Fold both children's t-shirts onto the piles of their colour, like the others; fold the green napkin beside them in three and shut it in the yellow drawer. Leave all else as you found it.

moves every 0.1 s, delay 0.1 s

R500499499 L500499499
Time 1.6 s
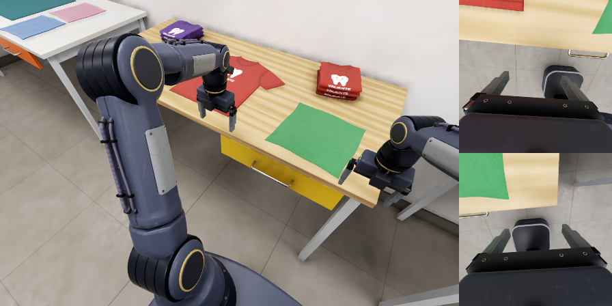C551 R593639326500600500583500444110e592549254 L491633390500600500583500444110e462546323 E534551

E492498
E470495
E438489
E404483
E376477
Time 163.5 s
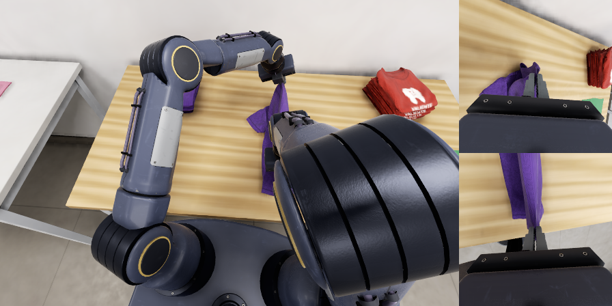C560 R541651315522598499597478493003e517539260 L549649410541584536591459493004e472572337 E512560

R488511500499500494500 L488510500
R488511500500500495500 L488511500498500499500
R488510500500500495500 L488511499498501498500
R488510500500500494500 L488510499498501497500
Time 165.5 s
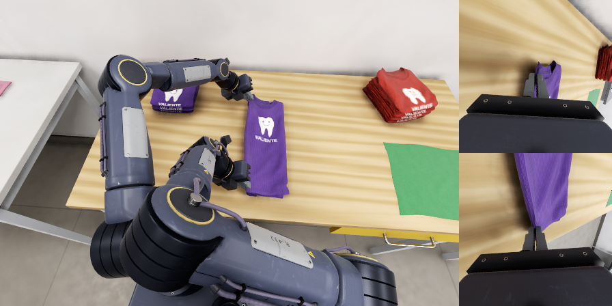C560 R515674317555584496583445493003e483573261 L522672411557579523581442494004e441591345 E512560

R487509500500500498500 L487509500499501500500
R489508499500500498500 L489508500498501500500
R490507499500500498500 L490507500
R492505499 L492505499499501499500
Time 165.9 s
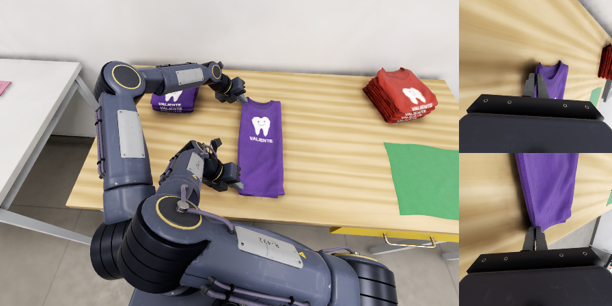C560 R509678317558581496581442493003e480578260 L516676411558579520581442494004e438595345 E512560

R495503500500500499500 L494503499
hold
L500500499
hold
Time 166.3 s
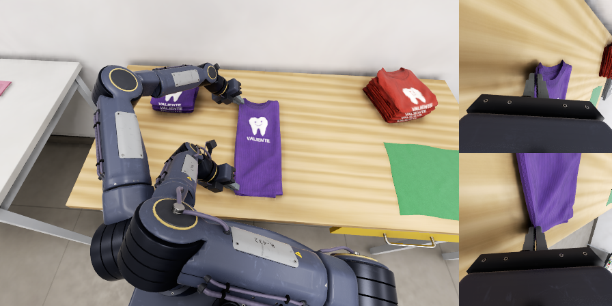C560 R507679317559581496580441493003e479580261 L514678411559578519580441494004e437596345 E512560

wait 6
R501499499500500500519 L501499499500500500518
hold
hold
R501500499
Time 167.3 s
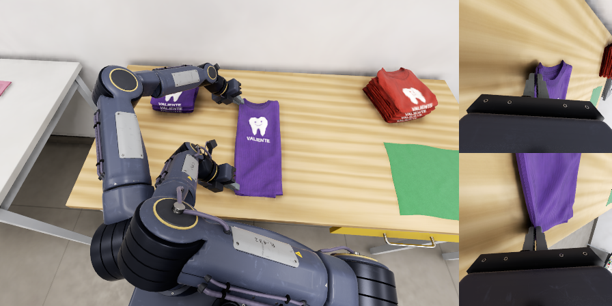C560 R507679318559581496581441494017e479580261 L514678411559578519580441494017e437596345 E512560

hold
hold
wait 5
R499492499 L498491498
R498483499 L494483497
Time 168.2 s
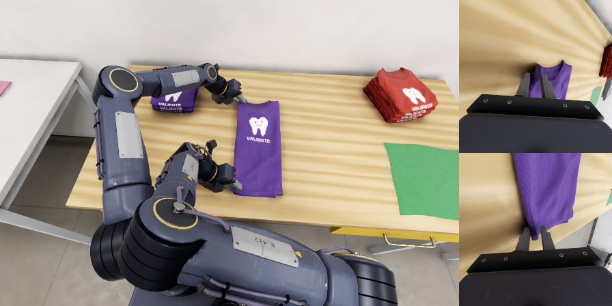C560 R507679318559581496580441494022e480579261 L514678411559578519580441494022e436596345 E512560

R497475500500499501500 L491475495501501501500
R500474502500497502500 L490474493501502502500
R506479507500493505500 L490479490502506504500
R512487511500490508500 L491487488502510507500
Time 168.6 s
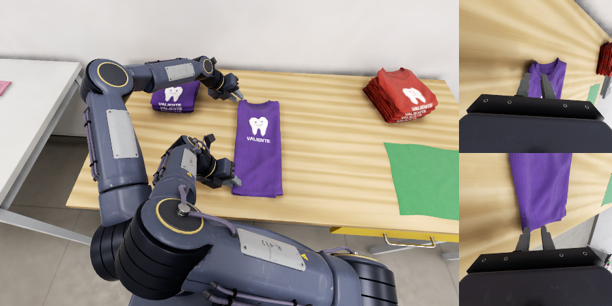C560 R507669319557582498582443496022e483571259 L510668410558579519581443491022e433587342 E512560

R516491513500488510500 L492491487503512508500
R516492513500487510500e518476507 L493492487503511508500
R516491513500487510500 L492492486503511508500
R515491512500488509500 L492491487503511508500
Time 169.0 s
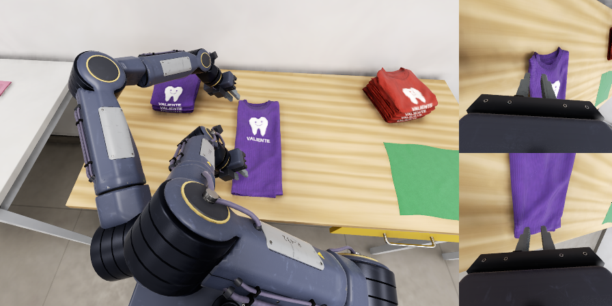C560 R513665324544589506589455512022e492560261 L506664405551585514585453476022e433582339 E512560

R516491513500488510500 L491492486503512508500
R516491513500488510500 L492492487503512508500
R516491512500488510500 L492491487503511508500
R515491512501487509500 L492491487503511508500
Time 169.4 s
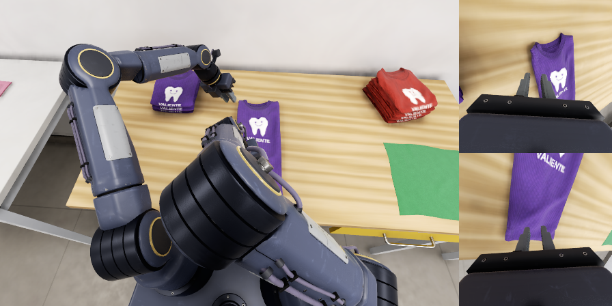C560 R519662330529595513591469528022e506549268 L502661399543590509584464459022e433576337 E512560

R514492512500487509500 L493493487504512507500
R514494512500487508500 L495495486504512507500e498495496
R514498514499486506500 L499498485503513505500e498498498
R512502513499485504500 L504501484503515503500
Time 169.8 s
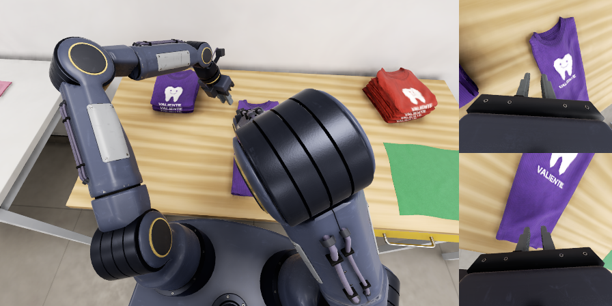C560 R526659337513598517585480548022e521543275 L500659393535593507577476441022e432573335 E512560

R510503513499485504500 L506503485503515502500
R510503513499485504500 L507504484503515502500
R511504514499485504500 L507504484503515502500
R510504514499485504500 L507503484504515502500
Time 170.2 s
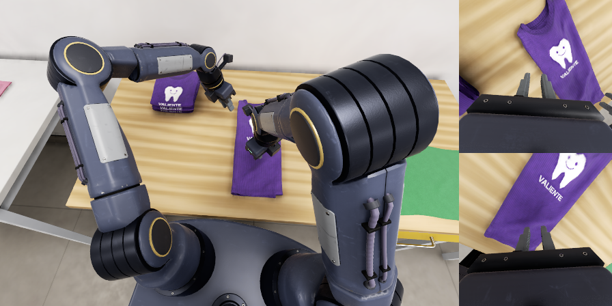C560 R529661342505598517575485564022e534542284 L502661388534594504564480426022e432573335 E512560

R510504513498485503500 L507503485504515503500
R510503513498485503500 L506503484503515503500
R511503512499485504500 L506504484503515502500
R511504513499485504500 L506504484503515502500
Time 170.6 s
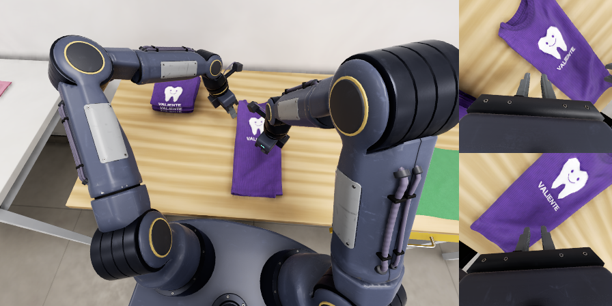C560 R534662348496599514559491580022e546544291 L504662381531595502546487412022e432572334 E512560

R510504513499485504500 L506503485503515502500
R510504512499485504500 L506503484503515502500
R511504512499485504500 L506504484503515502500
R510504512499485503500 L507503485504515502500
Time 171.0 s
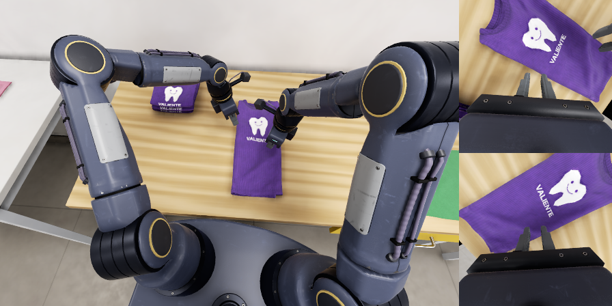C560 R538664354488599511541495591022e558548297 L507664375528596500526492404022e433572335 E512560

R510504513499485503500 L507504484504515502500
R510503513498485504500e517514513 L506503485503515503500e503503503
R510503511498486503500e515514512 L505503486503513502500
R508503509499489503500e513512510 L504503488503511502500
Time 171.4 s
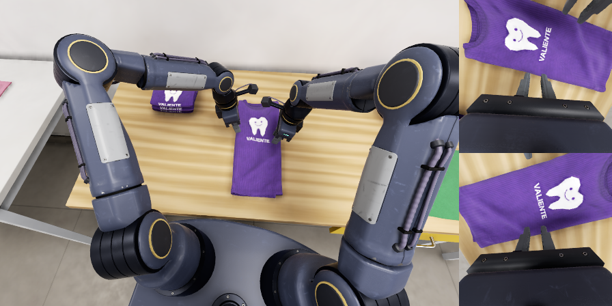C560 R543666360480598504517499599022e565554302 L509666368524597499503498400022e434572335 E512560

R506502506500492502500e510510508 L503502490502509501500
R504501504500494501500 L503501493501506501500
R502500502500496501500
L500500498500501500500
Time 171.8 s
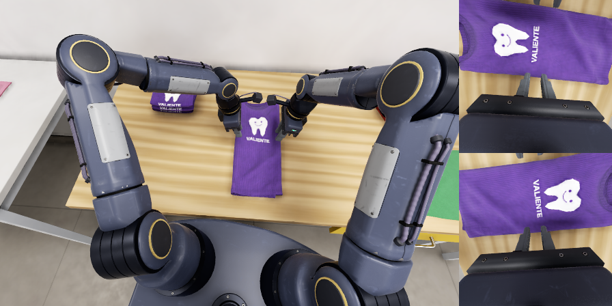C560 R545667363478597501507500600022e568557305 L510667366523597499493500400022e435572335 E512560

hold
L500499498
hold
hold
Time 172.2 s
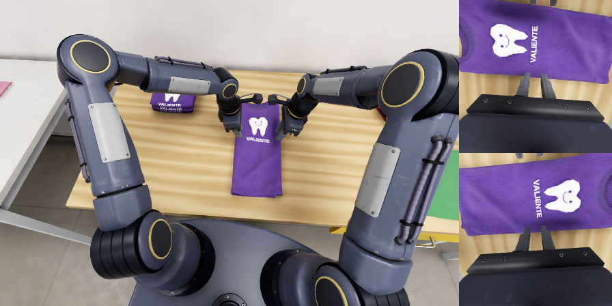C560 R545667363478597501507500600022e569557305 L510667365523597499493500400022e435572335 E512560

R499499499
hold
hold
hold
R499503499500500500535 L501503499500500500535
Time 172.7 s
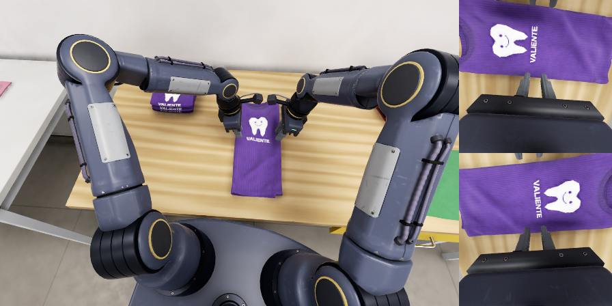C560 R544667363478597501507500600022e568557305 L510667365523597499493500400022e435572335 E512560

R498506499 L501507499
R497511498 L502511498
R496513498 L503513498
R496515498 L503515497
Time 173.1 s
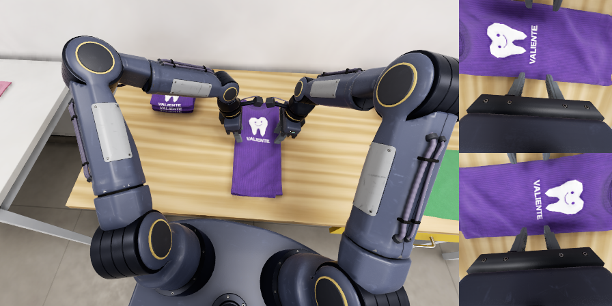C560 R543672362478597501507500600049e568559307 L511672365523597498493500400057e436575337 E512560

R496515498 L502515498500501501500
R496513498 L502513498
R497511499501501500500 L502511498
R497509499 L502509498
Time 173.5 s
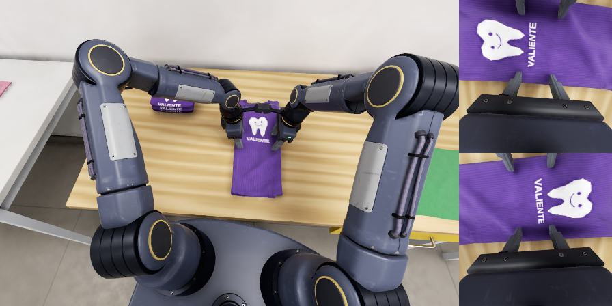C560 R541678362478597502508500600057e567562309 L512678364522597498492500400057e439578339 E512560

R498506499 L501506499
hold
hold
hold
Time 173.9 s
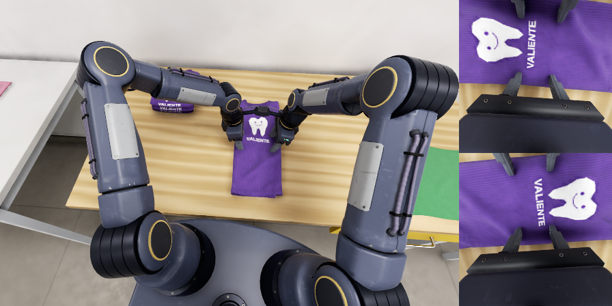C560 R541679362478597502508500600057e567563310 L512679364522597498492500400057e439578340 E512560

hold
R500500499 L501500498
R500501499 L501501498
R500502499 L501503499
R499503499 L500503499
R499503499 L501502499
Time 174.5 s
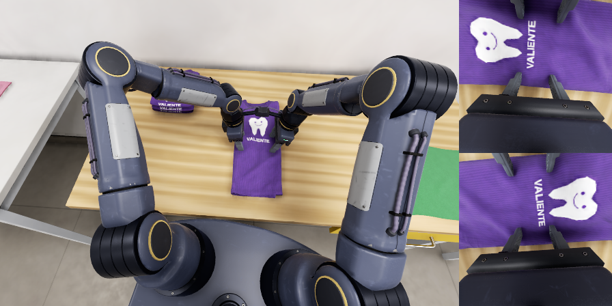C560 R541680362478597502508500600057e567564311 L513681364522597498492500400057e440579340 E512560

R499502499 L501502499
R500502499 L501503500
R499503499
R499503499 L501502499
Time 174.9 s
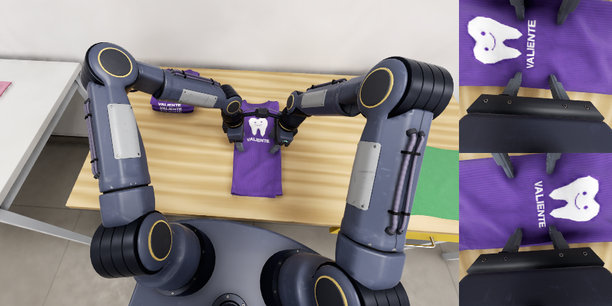C560 R540682362478597502508500600057e567565311 L513682364522597498492500400057e440580340 E512560

R499503499 L501502499
L501503499
L500503499
hold
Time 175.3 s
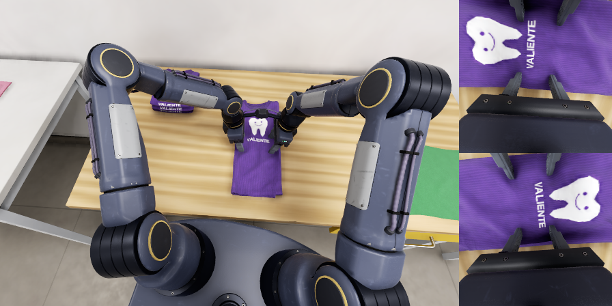C560 R540682362478597502508499600057e566565312 L513682365522597498492500400057e441580341 E512560

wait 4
R499503499500500500490 L500502499501500500490
R499502499500500500490 L500502499501500500490
R499502499500500500490 L500503499500500500490
R500502499500500500490
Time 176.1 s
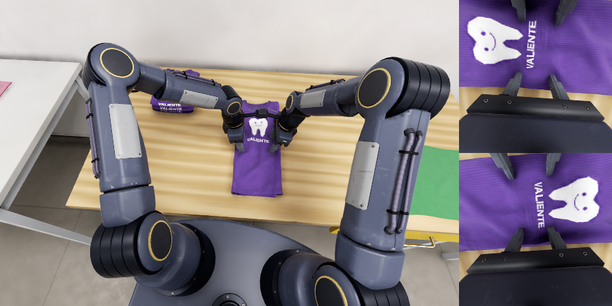C560 R540682363478598502508500600048e566565312 L513682365522597498492500400055e441580341 E512560

R500503498500500500490 L500502499501500500490
R500503498500500500490 L500502499501500500490
R500502498499500500490 L500502499500500500490
R500503498499500500490 L500502499500500500490
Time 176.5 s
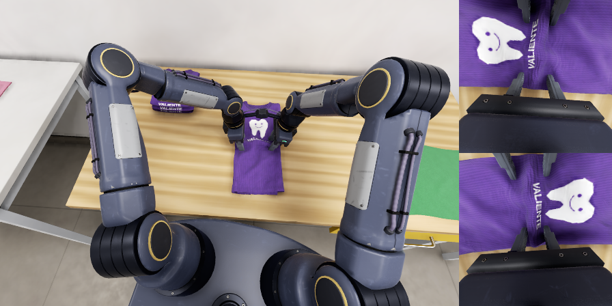C560 R540682363478598502508500600025e566565312 L513682364522597498492500400042e441580341 E512560

R500503498500500500490 L500503499
R500503498500500500490 L500503499501500500490
R500503498500499500490 L500502499501500500490
R500503498499499500492 L499503500500500500490
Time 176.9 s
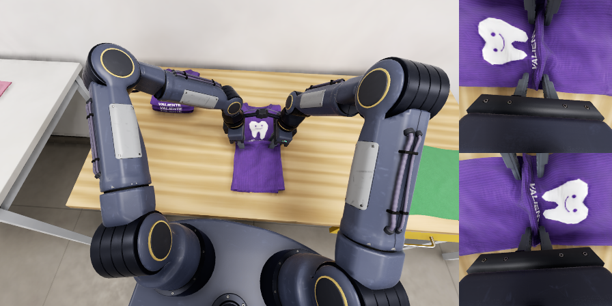C560 R540682363478598503508499600010e566565312 L514682364522597498492500400028e441580341 E512560

R500503497499500500495 L499503500500500500490
L499503500500499500490
L499502499501499500490
L499503499501500500491
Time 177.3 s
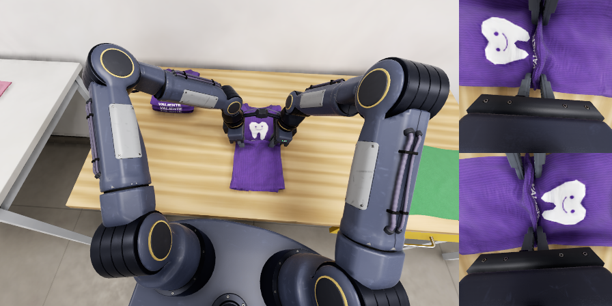C560 R540682363478598502508500600006e566565312 L513682364523597498493500400019e441580341 E512560

L500503499500500501491
L499502499500500501500
L499503500500500500495
L499503499500500500495
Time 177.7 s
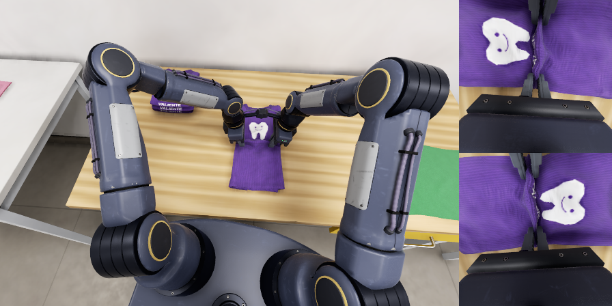C560 R540682363478598502508500600006e566565312 L513682364522597498492500400006e441580341 E512560

hold
hold
hold
L500502499500500500490
hold
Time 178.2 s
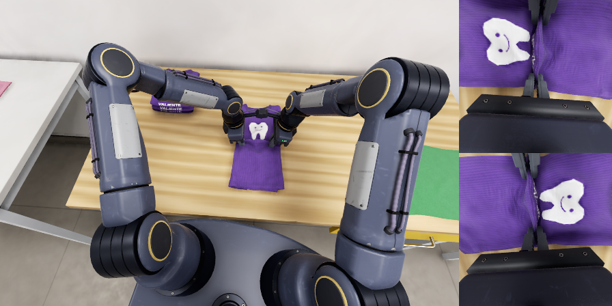C560 R540682363478598502508500600006e566565312 L514682364522597498492500400005e441580341 E512560

L499503500
hold
hold
hold
hold
L500503499
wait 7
R500497498 L499496499
R500489498 L499488499
R500478498 L500478499
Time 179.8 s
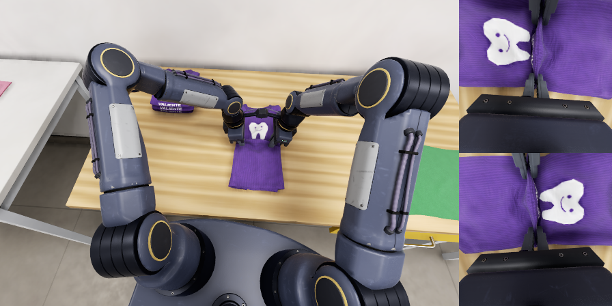C560 R540681362478598502508500600006e566564311 L513681364522597498492500400005e440579340 E512560

R500470498 L500470499
R500467498 L500467498
R501468499 L500468499
R500468500 L500468499
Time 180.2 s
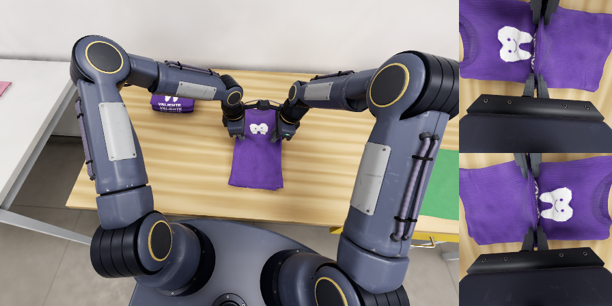C560 R540669362478598502508500600006e567556305 L513669364522597498492500400005e438572336 E512560

R500468500501500500500 L501468500501500500500
R500468501503500500500 L501468501503501500500
R501468502505501500500 L501468503505501500500e495486489
R500468503507501500500 L500468504507501499500
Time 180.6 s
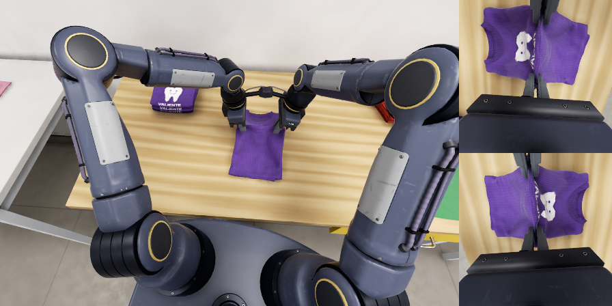C560 R540655363478597505508497600006e567550298 L513656365522597501492503400005e437565331 E512560

R500468504508501499500 L500468505508501499500
R500468504508501499500 L501468505508501499500
R501468505508501499500 L501468505508501500500
R501469504508501499490 L501469505508501500500
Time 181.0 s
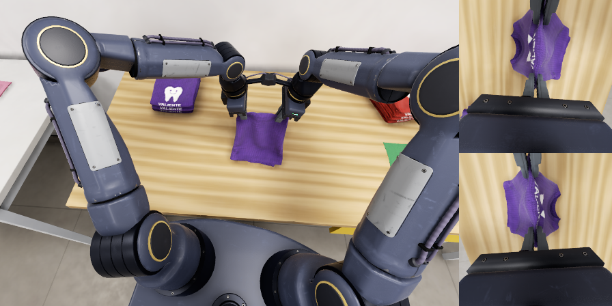C560 R540642365479597516510486599006e568543289 L514642367524596512491514401005e435557324 E512560

R500469504508501499500 L500469506508501499500
R499470505509501499500e497490482 L499470507509502499500
R498473507511501499500e496491483 L499473508511502499500
R497478508513502499500 L498478510513502498500
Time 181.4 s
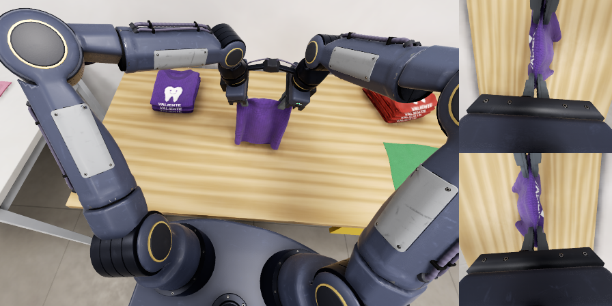C560 R540629367481594528511473596006e567539281 L513629370525594523489526404005e434552318 E512560

R497481510515502498500 L497481512515502498500
R496483511516502498500 L496483513516502498500
R496483511516502498500 L495484514517502497500
R496484511516502498500 L495484513516502497500
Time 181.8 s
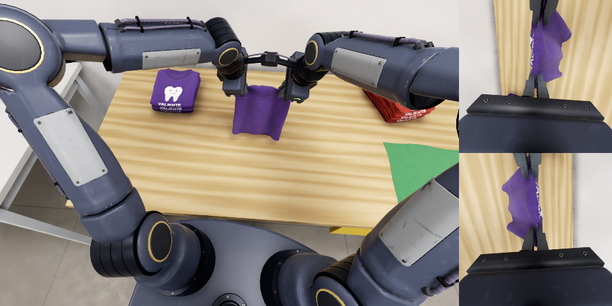C560 R539620373485585551513451586006e565536275 L512621377529585544487550414005e431547311 E512560

R495484511516502497500 L496483512516502498500
R495485509515502498500 L497484511515502498500
R497486507512502498500 L497486509512502498500
R498489506510502499500 L497489507509501499500e497498495
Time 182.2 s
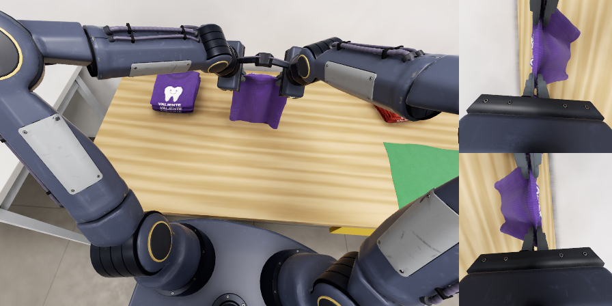C560 R537615377489574566513435575006e560533271 L511615382533574559487565425005e431543305 E512560

R498493503507501499500 L498493504507500499500
R499496501 L500496502
hold
hold
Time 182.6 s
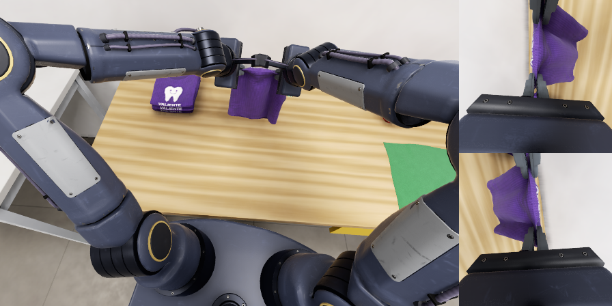C560 R536612378490569572513429569005e557533270 L510612384534569564487571431005e430543304 E512560

hold
hold
B500501501
B499510506
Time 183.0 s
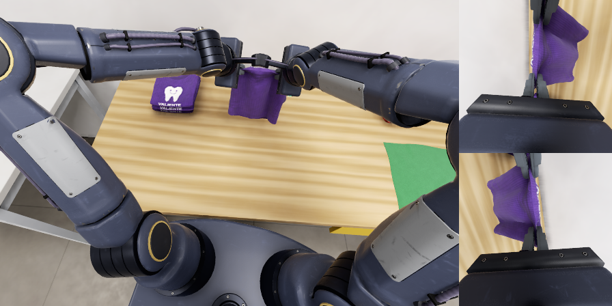C560 R536612378491569572513429570005e557533270 L510612384534569564487571430005e430543304 E512560

B497525516
B495540526
B494551534
B493555537
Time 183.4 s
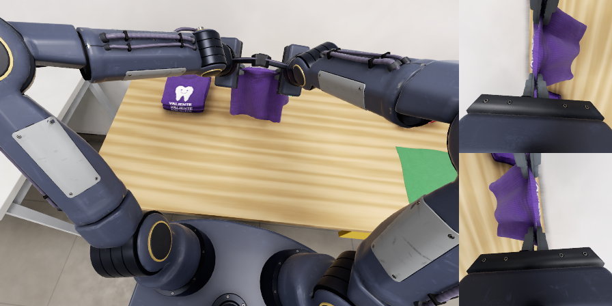C560 R536612378490569572513429570005e553533271 L509613384534569564487571430005e425543303 E512560

B493554536
B494546531
B496536524
B498520514
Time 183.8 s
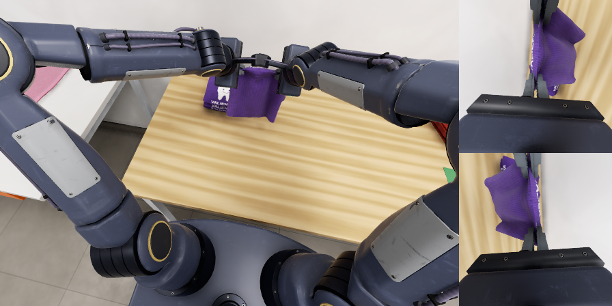C560 R537612378491569572513429570005e557533270 L510612383535569564487571430005e429543304 E512560

hold
hold
hold
hold
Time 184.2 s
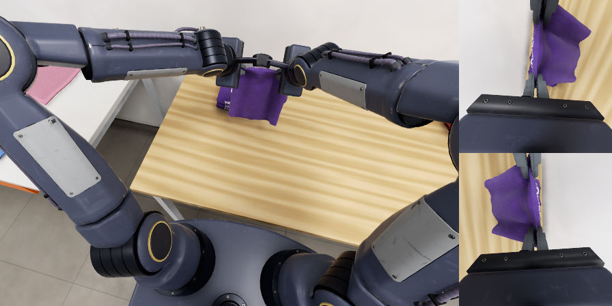C560 R537612378490569572513429570005e557533270 L510612384534569564487571431005e430543304 E512560

hold
hold
hold
hold
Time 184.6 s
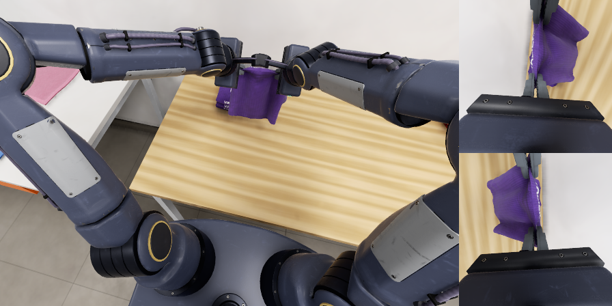C560 R536612378491569572513429570005e557533270 L510613384534569564487571430005e430543304 E512560

hold
hold
hold
hold
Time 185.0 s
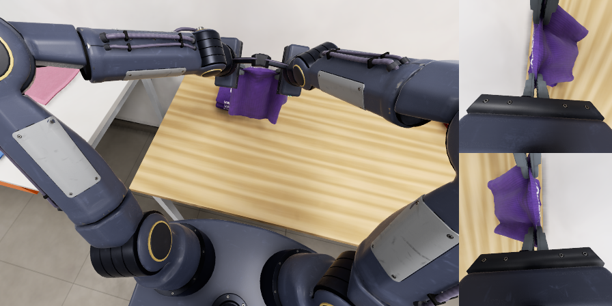C560 R536612378491569572513429570005e557533270 L510613384534569564487571430005e430543304 E512560

hold
hold
hold
hold
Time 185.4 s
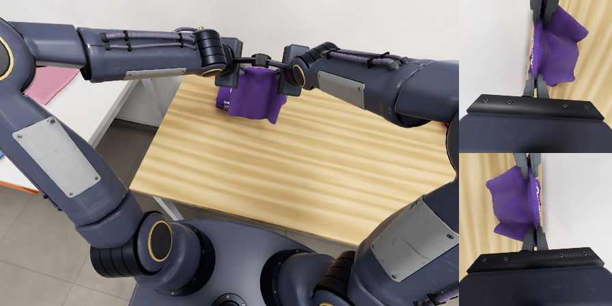C560 R536612378491569572513429570005e557533270 L510613384534569564487571430005e430543304 E512560

hold
hold
hold
hold
